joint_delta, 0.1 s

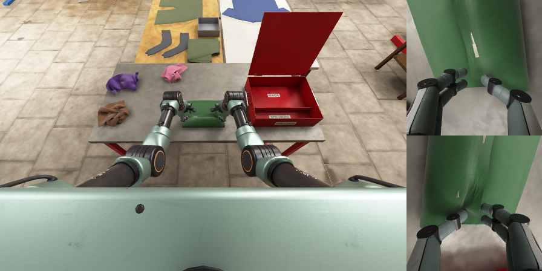R joints 30 -11 51 -1 -63 -14, 635 -95 895, 31 17 -94, 90 28 34, 22, tips 0 -20 146, 12 19 147, -12 19 147. L joints 30 -11 51 -1 -63 -14, 635 95 895, 31 -17 -94, -90 28 -35, 22, tips 0 20 146, 12 -19 146, -12 -19 147. Torso joints 896. Base. Head 0 63. Camera 118 0 1637, 45 0 -89, 0 -100 0

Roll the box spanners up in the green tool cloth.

R501502506502493499502t500500500i500500500m500502500 L503502502502495499502t500502500i500499501m500499500 B500500500 E500500
